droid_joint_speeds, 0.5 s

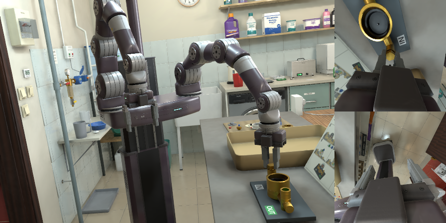R joints -7 -1 19 131 0 31 7, 311 -161 1132, 0 0 -100, 0 -100 0, 94. L joints 2 56 21 61 0 42 -65, 564 202 959, 0 0 -100, -89 -45 0, 25. Torso joints 849. Base. Camera 1350 -543 1394, -89 42 -20, 44 89 -11

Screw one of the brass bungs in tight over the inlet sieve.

[0.00, 0.00, 0.00, 0.00, 0.00, 0.00, 0.00, 0.00, -0.01, -0.01, 0.01, 0.00, -0.01, 0.00, -2.16, 0.85, 0.000, 0.000, 0.000, 0.000]
